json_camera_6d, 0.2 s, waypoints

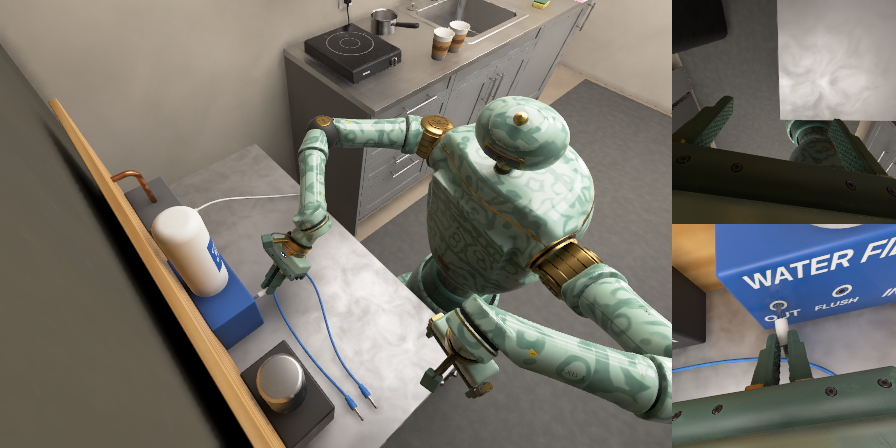R -168 157 859, -55 78 30, -65 -62 44, 11. L 218 259 651, 9 55 83, -45 -72 53, 110. Base. Camera 869, 2 -60 -80
{"right": {"position": [-0.168, 0.157, 0.859], "rotation": [-0.533, -0.049, -0.844, -0.646, -0.621, 0.444], "gripper": 0.011}, "left": {"position": [0.218, 0.259, 0.651], "rotation": [-0.888, 0.420, -0.188, -0.452, -0.721, 0.525], "gripper": 0.110}, "base": [0.000, 0.000, 0.000]}

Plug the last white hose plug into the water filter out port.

{"right": {"position": [-0.172, 0.160, 0.857], "rotation": [-0.536, -0.047, -0.843, -0.648, -0.617, 0.447], "gripper": 0.000}, "left": {"position": [0.217, 0.260, 0.650], "rotation": [-0.888, 0.420, -0.187, -0.452, -0.721, 0.525], "gripper": 0.110}, "base": [0.000, 0.000, 0.001]}
